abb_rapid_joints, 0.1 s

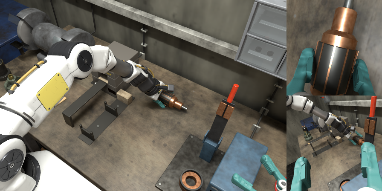R joints 69 37 25 124 -120 -83 -153, 370 -239 303, 41 91 -7, 91 -41 -3, 72. L joints 13 80 18 62 -140 -19 -146, 647 127 36, 46 -39 -79, -86 0 -50, 53. Torso joints 789. Camera 37 -188 813, 55 38 -75, 58 -82 0
T_ROB_R: MoveAbsJ [69.5,36.8,24.9,124.3,-120.1,-83.0,-152.7], vmax, fine, tool0;
T_ROB_R: g_MoveTo 72.0;
T_ROB_L: MoveAbsJ [13.3,79.8,17.5,62.5,-139.7,-19.2,-146.3], vmax, fine, tool0;
T_ROB_L: g_MoveTo 53.5;
Set_torso [789.5];

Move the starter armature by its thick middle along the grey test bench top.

T_ROB_L: MoveAbsJ [13.5,79.2,17.7,63.4,-139.6,-18.9,-146.5], vmax, fine, tool0;
T_ROB_L: g_MoveTo 43.0;
